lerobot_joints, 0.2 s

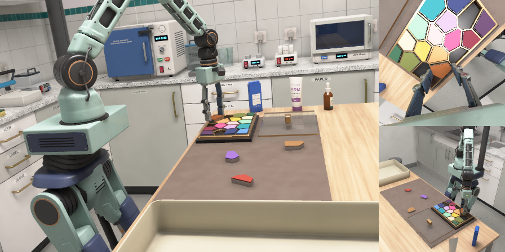R joints -48 36 2 103 -1 41 83, 354 378 66, 1 1 -100, -53 -85 -1, 58. Torso joints 417. Base. Camera 683 -1064 447, -28 92 -27, 96 25 -12
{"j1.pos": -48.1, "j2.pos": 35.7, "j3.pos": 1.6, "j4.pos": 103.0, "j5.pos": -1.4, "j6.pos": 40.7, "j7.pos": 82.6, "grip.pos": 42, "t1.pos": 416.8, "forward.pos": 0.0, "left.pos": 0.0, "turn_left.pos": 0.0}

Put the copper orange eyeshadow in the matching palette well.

{"j1.pos": -48.2, "j2.pos": 36.2, "j3.pos": 1.6, "j4.pos": 103.3, "j5.pos": -1.4, "j6.pos": 39.8, "j7.pos": 82.6, "grip.pos": 41, "t1.pos": 416.9, "forward.pos": 0.0, "left.pos": 0.0, "turn_left.pos": 0.0}
